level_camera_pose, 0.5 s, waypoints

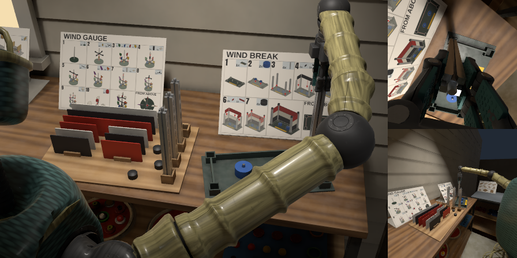R 360 753 1201, 0 100 0, 6 0 -100, 23. Base. Camera 1040, -2 61 80, 100 3 0
R590688550500600500506500400023 B500500500

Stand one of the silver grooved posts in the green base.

R590691550500600500506500400000
